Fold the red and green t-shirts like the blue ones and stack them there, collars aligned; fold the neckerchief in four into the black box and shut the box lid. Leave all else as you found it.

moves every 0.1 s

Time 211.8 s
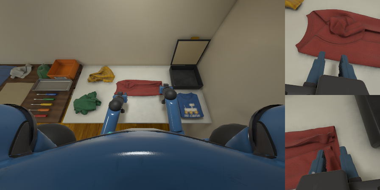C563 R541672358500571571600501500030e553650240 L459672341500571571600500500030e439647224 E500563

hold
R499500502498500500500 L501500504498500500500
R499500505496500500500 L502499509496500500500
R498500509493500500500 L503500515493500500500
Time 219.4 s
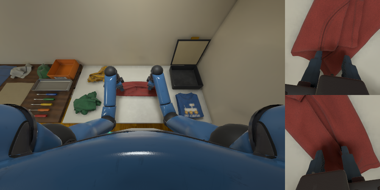C563 R514675359490599508540497592036e542643280 L453675356510599508539504408041e445645276 E500563

R488502505497485497500 L498502506497515503503
R489503504497487497500 L498502506497514503500
R490502504498488497500 L498503506498512503500
R491503504498489498500 L498503505498510503500
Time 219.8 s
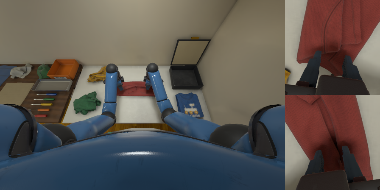C563 R510676360494600502520499598039e539640286 L452677359506600503520501402044e446643281 E500563

R493503503499491498500 L499503504498509502500
R495503503499492498500 L499503504499508502500
R496503503499493498500 L499503503500506502503
R497505502500495498500 L499505502500505502500
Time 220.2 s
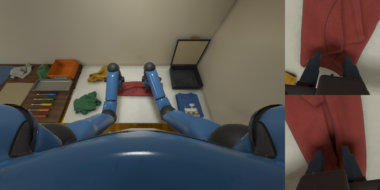C563 R507678362497600500508500600039e537638289 L452678361503600500509500400044e446642284 E500563

R498507502500496499500 L500507501500504502500
R499511502500496499500 L500510501500504501500
R499513502500497499500 L500513501500504501503
R499514501500497499500 L499513501500503501500
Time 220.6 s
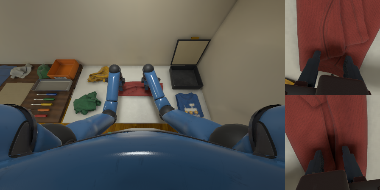C563 R507684363498600500503501600039e536638289 L451683361501600500502500400047e446642284 E500563

R499512502500497499500 L500512501500502501500
R499510501500498499500 L500509501500502501500
R499506501501499499508 L500506501501502501506
R500503500 L500502501
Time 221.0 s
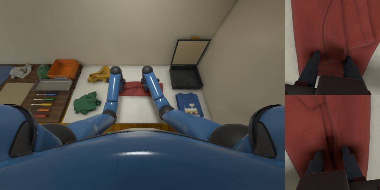C563 R506687363500600500500500600039e535637289 L451687362500600500499500400047e447642283 E500563

R500501499500500500516 L500500501500500500513
L500500502
R500500500500500500520 L500500502500500500520
L500500502
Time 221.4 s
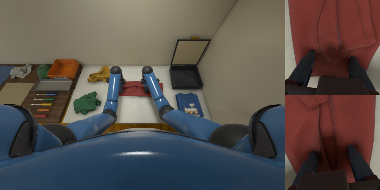C563 R506688363500600500500500600061e535638289 L451687363500600500499500400067e447642284 E500563

R500500500500500500508 L500500502500500500506
hold
R500499500500500500507 L500499501500500500507
L500499502
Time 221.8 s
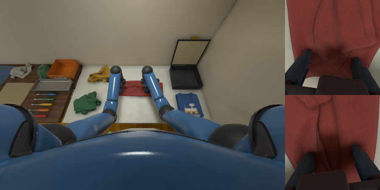C563 R506687363500600500500500600076e535637289 L451687363500600500499500400080e447642285 E500563

R500500500500500500507 L500500502500500500507
hold
R500500500500500500507 L500500500500500500507
hold
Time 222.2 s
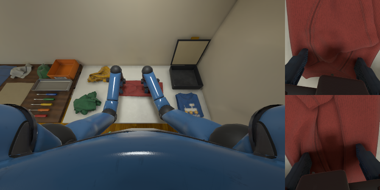C563 R506688363500600500500500600090e535637289 L451687364500600500499500400094e447641285 E500563

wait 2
R501499499 L500499500
R504494499 L500494500
R508489500 L499489500
R512483500 L498483500
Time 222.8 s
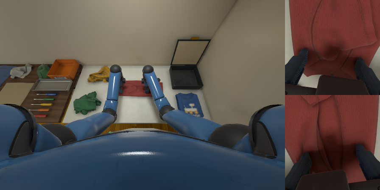C563 R508685363500600500500500600090e536638289 L451685364500600500499500400094e447641285 E500563

R514479500 L498480500
R513481500 L498482500
R509486500 L498487500
R505493500 L499493500
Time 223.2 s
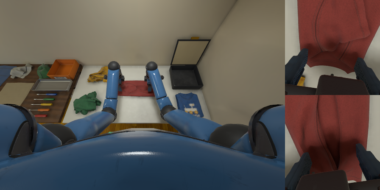C563 R513677363500600500500500600090e538638290 L450677364500600500499500400094e446640287 E500563

hold
R500499500
hold
hold
hold
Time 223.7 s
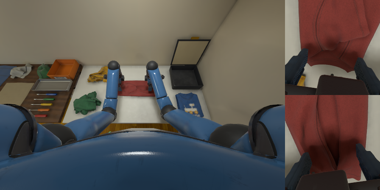C563 R514677363500600500500500600090e538638290 L450677364500600500499500400094e446640287 E500563

R504500499500500500488 L500500500500500500492
R509500499500500500476 L500500499500500500484
R516501498
R521501498500500500464 L500500499500500500477
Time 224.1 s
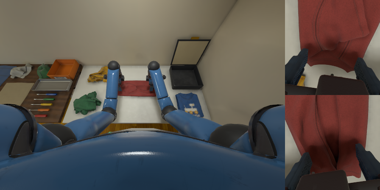C563 R518677363500600500500500600081e540639289 L450677364500600500499500400088e447640287 E500563

R525502497 L500501498
R526502497500500500475 L500502498500500500489
R525502497
R523502498500500500488 L500502499500500500492
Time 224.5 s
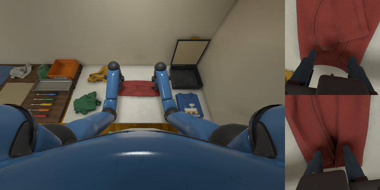C563 R529678362500600500500500600042e544640286 L450678363500600500499500400063e446641286 E500563

R518503499 L500502499
R511503499 L500503499
R505504499 L500505499
R502507500 L500507499
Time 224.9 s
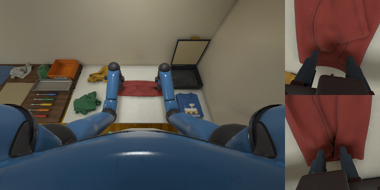C563 R534679361500600500500500600030e546641285 L450679363500600500499500400055e446641286 E500563

R500511500 L500510500
R500513499 L500512500
R500513499 L500513500
R500512500 L500512499
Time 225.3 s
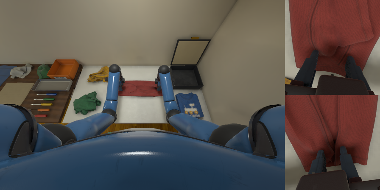C563 R534685361500600500500500600030e546642284 L450685363500600500499500400055e446642285 E500563

R500509500 L500509500
R500506500500500500509 L500506500500500500505
hold
hold
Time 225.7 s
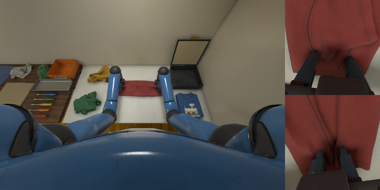C563 R534688362500600500500500600030e547642284 L450687363500600500499500400055e446642284 E500563

L500500500
hold
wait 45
R500500500500500500508 L500500500500500500506
L500500499
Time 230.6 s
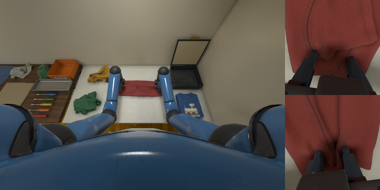C563 R534688362500600500500500600039e547642284 L450687363500600500499500400060e446642284 E500563

R500500500500500500517 L500500498500500500512
L500500498
R500500501500500500521 L500500498500500500505
L500500497
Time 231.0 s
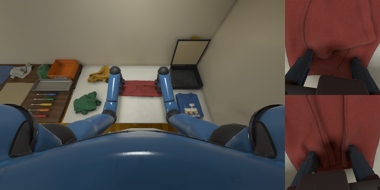C563 R534688362500600500500500600064e547642284 L450687362500600500499500400077e446642283 E500563

R500500500500500500509 L500500497500500500506
L500500497
R500500500500500500509 L500500498500500500506
L500500498
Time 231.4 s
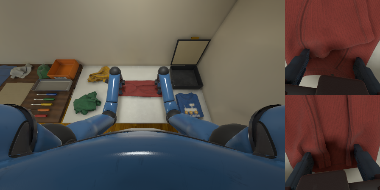C563 R534688362500600500500500600081e546642284 L450687361500600500499500400089e446643282 E500563

R500500501500500500508 L500500498500500500505
hold
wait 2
R500499500 L500499499
R500494500 L499495499
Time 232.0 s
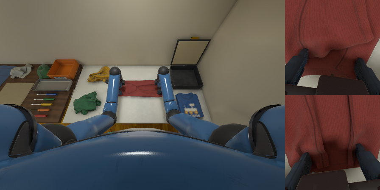C563 R534688362500600500500500600089e546642284 L450687360500600500500500400094e446643282 E500563

R500489500 L499489500
R501483500 L498482500
R502479499 L497479500
R502480499 L498481500
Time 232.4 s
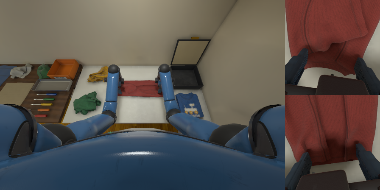C563 R535681362500600500500500600089e546641285 L449680360500600500499500400094e446642283 E500563

R501486500 L498486500
R500493500 L499492500
hold
hold
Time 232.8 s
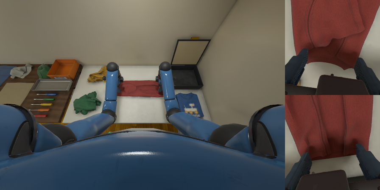C563 R535677362500600500500500600089e546641286 L449677360500600500499500400094e446642284 E500563

hold
R500497500 L500498500
R500490500e500492500 L500491500e500492500
R500482500e500483500 L500482500e500483500
R500478500e500479500 L500477499e500479500
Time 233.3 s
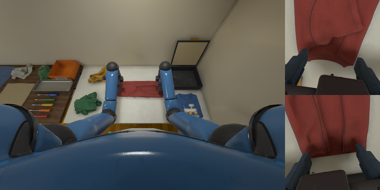C563 R535676362500600500500500600089e546641286 L449676360500600500499500400094e446642284 E500563

R500478499e500480500 L500477499e500480500
R500480500e500481499 L500481500e500481500
R500487500e500484499 L500488500e500484499
hold
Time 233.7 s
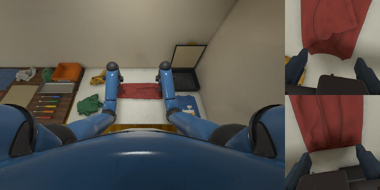C563 R535676362500600500500500600089e546641287 L449676360500600500499500400094e446642284 E500563

hold
L500499500
hold
hold
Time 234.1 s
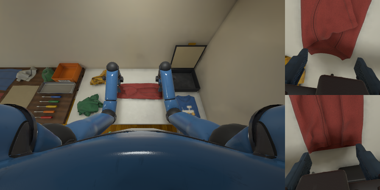C563 R535677362500600500500500600089e546641286 L449676360500600500499500400094e446642284 E500563

R500499499501501500497 L500500500500500500497
R501499498501502500500 L499500500500500499493
R501500496501503501500 L499501500500500498500
R502500494501505502496 L499502500500500497490
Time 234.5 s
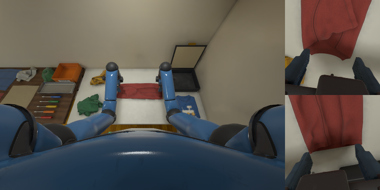C563 R535676361499600501503499600086e547641285 L449677360502600500499500400087e446642284 E500563

R502500492501507502500 L499502500500500497500
R503500490502509502500 L498502500500500496496
R503500489503510502500 L498503500500500495500
R503500487503511503496 L498504500500499494497
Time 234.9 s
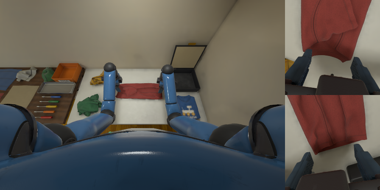C563 R536677357496600504516496599083e548644279 L448678361508600500499500400079e444642284 E500563

R504500486503512503500 L497504500500500493500
R504500485503513503497 L497504500500500493496
R504500484503514504500 L497505501500500493500
R505500484504515504500 L496505501500500492496
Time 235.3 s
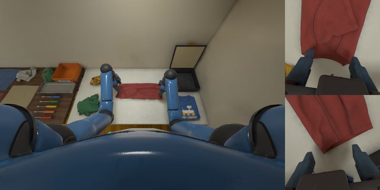C563 R538677350492599510536493593076e550647270 L447680361518598500500500400072e442642284 E500563

R505500483504516504500 L497505501501500492500
R505500482504516504495 L497506500501500492497
R505501481504517504500 L496506500500500492500
R505501481504517504500 L496506501500500491496
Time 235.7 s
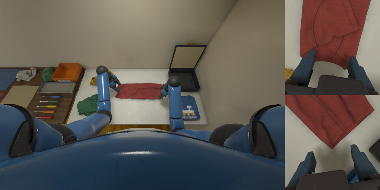C563 R541677343490598519559490580071e552650258 L445683361531595500500500400065e439642283 E500563

R505500481504517504500 L496506501500500491500
R505500481504517504496 L496506501500500491497
R505501481504517504500 L496506501500500491500
R505501481504517504500 L497506500500500491496
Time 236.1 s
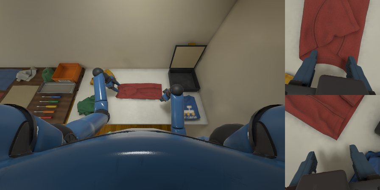C563 R543677334490596528578490561067e552650243 L443686362544590500500500400058e436641284 E500563

R505500481504517504500 L497506500500500492500
R506500482504517504495 L496505501500500492496
R505500483504516504500 L496505501500500492500
R504500483504515504500 L496505500500499492497
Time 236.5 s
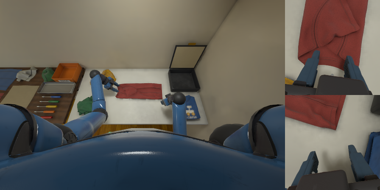C563 R545677326493593536592492539062e553649230 L442688362555584500500500400050e433640286 E500563

R504500484504514504500 L497505500500500493500
R505501485503513503495 L497505501500500493496
R504501486503513503500 L497504501500500493500
R503500487503512503500 L498504500500500494496
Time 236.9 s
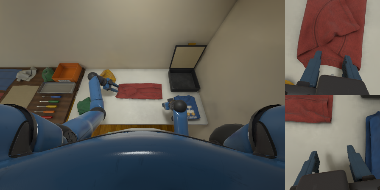C563 R547677320496590542598496518057e554646218 L440691362564577500500500400043e430639287 E500563

R503500488503510502500 L498503500500500495500
R503500490502509502496 L498503500500500496497
R503500492502507502500 L498503500500500497500
R502500494502505502497 L499502501500500497496
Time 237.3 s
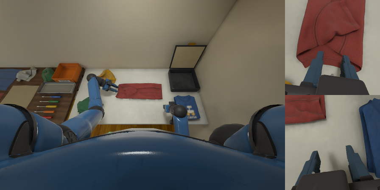C563 R548677315499589546600499504053e555643210 L440692362569572500500500400036e428638289 E500563

R501500495501504501500 L499501501
R501500497500503500500 L499500500500500499500
R500500499500501500500
L500500500
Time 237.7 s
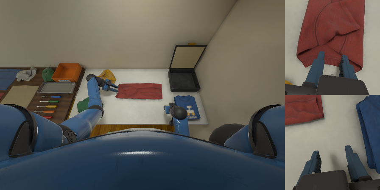C563 R549677314500588547600500500050e556642208 L439692362571571500500500400032e427637289 E500563

hold
R500500499
hold
L499500500
L498500499 B500498500
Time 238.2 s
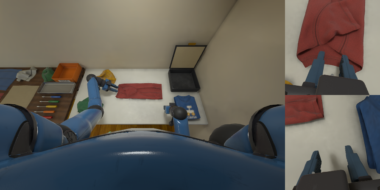C563 R549677314500588547600500500050e556642208 L439693363571571500500500400032e427637290 E500563

L496500499 B500496500
L496500499 B501495500
L495499499 B501494500
L493499498 B501492500
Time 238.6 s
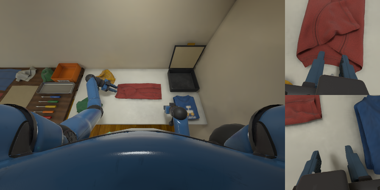C563 R549677314500588547600500500050e556642208 L437693362571571500500500400032e426637290 E500563

L491500498 B502491500
L490500498 B502490500
L489500498 B502489500
L488499498 B502488500
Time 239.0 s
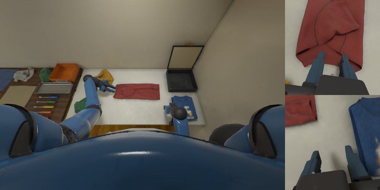C563 R549677314500588547600500500050e556642208 L433693361571571500500500400032e424636290 E500563

L487499498 B503488500
L487500498 B503487500
L486500497 B503485500
L485500497 B502485500
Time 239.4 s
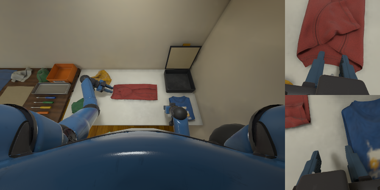C563 R549677314500588547600500500050e556642208 L427693360571571500500500400032e422635291 E500563

L485499497 B502485500
L485499497 B503484500
L484500497 B503483501
L484500497 B503484501
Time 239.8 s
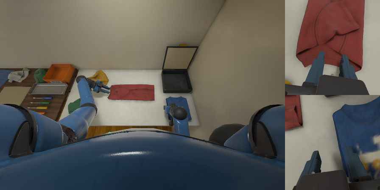C563 R549677314500588547600500500050e556642208 L420693359571571500500500400032e418633292 E500563

L484500498 B503484500
L484500497 B503484500
L484500497 B503485500
L485499497 B503485500
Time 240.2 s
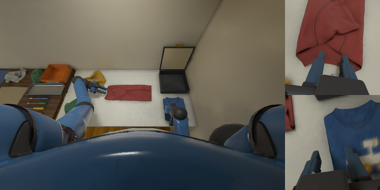C563 R549677314500588547600500500050e556642208 L412693357571571500500500400032e413631293 E500563

L486500497 B503485500
L486500497 B503486500
L487499498 B502487500
L487500498 B502487500
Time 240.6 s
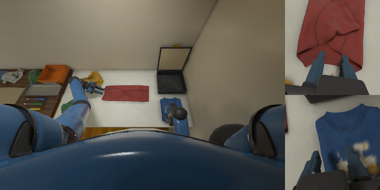C563 R549678313500588547600500500050e556642208 L406693356571571500500500400032e409628294 E500563

L488500497 B502488500
L490499498 B502490500
L491500499 B502491500
L491500499 B502492500
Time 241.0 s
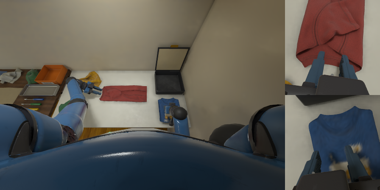C563 R549677314500588547600500500050e556642208 L402692356571571500500500400032e406625296 E500563

L493500499 B501493500
L495500498 B501494500
L496499498 B501495500
L497499499
